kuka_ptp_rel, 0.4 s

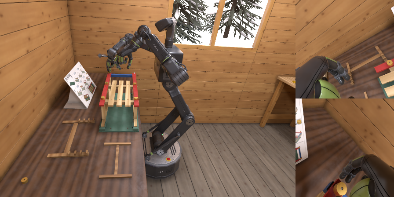R joints 102 30 -110 97 76 -105 139, 504 -213 223, -1 0 -100, 24 -97 0, 33, tips 15 22 124, 24 71 125, 6 71 125, -10 40 66, -21 39 59. L joints 156 82 -109 114 92 -100 38, 364 402 480, 1 0 -100, -99 -17 -1, 33, tips 16 -23 124, 24 -71 126, 7 -71 125, -10 -40 66, -21 -39 60. Torso joints 455. Base. Camera 355 1404 831, -13 -87 -48, -99 10 7

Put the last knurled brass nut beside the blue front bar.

R: PTP_REL {A1 8.30, A2 -0.97, A3 -3.70, A4 -0.17, A5 6.61, A6 0.75, A7 -1.92}
R: GRIP(33.2)
L: PTP_REL {A1 0.02, A2 -0.07, A3 0.02, A4 -0.07, A5 0.03, A6 -0.02, A7 0.00}
L: GRIP(32.7)
